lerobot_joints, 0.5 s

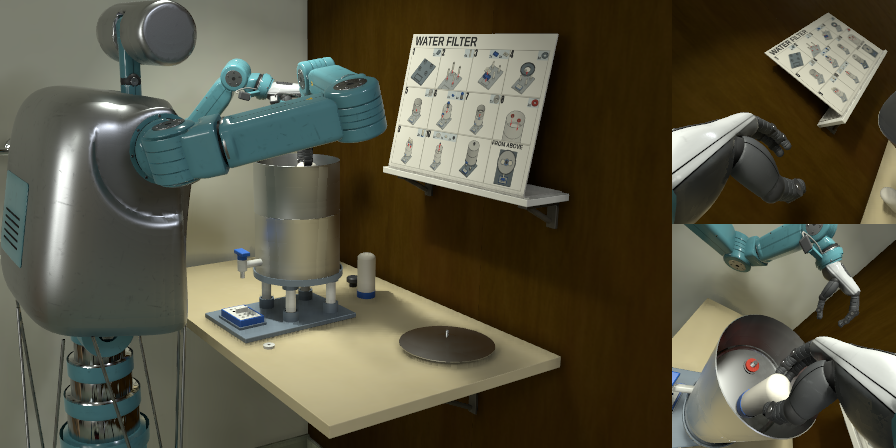R joints 115 33 -86 109 -84 61 -164, 460 -19 350, 0 0 -100, 45 89 0, 39, tips 15 18 125, 24 72 125, 6 72 125. L joints 68 38 -23 110 56 -75 14, 600 182 413, 43 -25 -87, -75 43 -50, 46, tips 15 -16 124, 24 -77 125, 6 -78 126. Torso joints 254. Base. Camera -395 -1467 618, 53 82 -23, 84 -54 1
{"right_j1.pos": 115.1, "right_j2.pos": 33.3, "right_j3.pos": -86.4, "right_j4.pos": 109.4, "right_j5.pos": -83.9, "right_j6.pos": 60.9, "right_j7.pos": -163.8, "right_grip.pos": 41, "right_thumb_x.pos": 15.2, "right_thumb_y.pos": 18.0, "right_thumb_z.pos": 124.6, "right_index_x.pos": 24.0, "right_index_y.pos": 72.2, "right_index_z.pos": 125.4, "right_middle_x.pos": 6.2, "right_middle_y.pos": 72.4, "right_middle_z.pos": 125.3, "left_j1.pos": 67.9, "left_j2.pos": 37.7, "left_j3.pos": -23.1, "left_j4.pos": 110.2, "left_j5.pos": 55.8, "left_j6.pos": -74.6, "left_j7.pos": 13.6, "left_grip.pos": 48, "left_thumb_x.pos": 15.2, "left_thumb_y.pos": -16.5, "left_thumb_z.pos": 124.2, "left_index_x.pos": 24.0, "left_index_y.pos": -77.5, "left_index_z.pos": 125.3, "left_middle_x.pos": 6.3, "left_middle_y.pos": -77.7, "left_middle_z.pos": 125.5, "t1.pos": 254.0, "forward.pos": 0.0, "left.pos": 0.0, "turn_left.pos": 0.0}

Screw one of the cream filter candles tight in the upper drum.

{"right_j1.pos": 124.1, "right_j2.pos": 27.5, "right_j3.pos": -93.2, "right_j4.pos": 116.9, "right_j5.pos": -101.2, "right_j6.pos": 71.9, "right_j7.pos": -111.4, "right_grip.pos": 23, "right_thumb_x.pos": 16.3, "right_thumb_y.pos": 32.5, "right_thumb_z.pos": 122.1, "right_index_x.pos": 23.0, "right_index_y.pos": 66.4, "right_index_z.pos": 124.4, "right_middle_x.pos": 6.3, "right_middle_y.pos": 67.3, "right_middle_z.pos": 123.7, "left_j1.pos": 67.8, "left_j2.pos": 37.7, "left_j3.pos": -23.1, "left_j4.pos": 110.1, "left_j5.pos": 55.8, "left_j6.pos": -74.5, "left_j7.pos": 13.6, "left_grip.pos": 48, "left_thumb_x.pos": 15.0, "left_thumb_y.pos": -16.8, "left_thumb_z.pos": 124.2, "left_index_x.pos": 24.0, "left_index_y.pos": -76.8, "left_index_z.pos": 125.4, "left_middle_x.pos": 6.4, "left_middle_y.pos": -77.6, "left_middle_z.pos": 125.6, "t1.pos": 254.1, "forward.pos": -0.2, "left.pos": 0.0, "turn_left.pos": 0.0}
